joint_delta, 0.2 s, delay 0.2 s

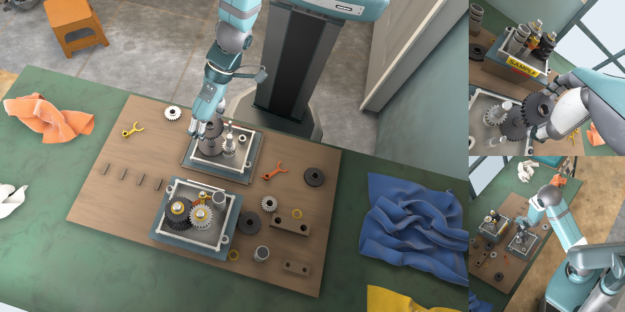R joints 15 37 128 -22 0, 523 -105 174, 0 0 -100, 97 -26 0, 61, tips 15 8 125, 24 84 126, 6 84 125. Torso joints 781. Base. Camera 864 81 858, -38 -13 -92, -38 93 3

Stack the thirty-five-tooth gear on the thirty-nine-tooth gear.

R501539489473499485t501518499i499490500m500491499 B500500500
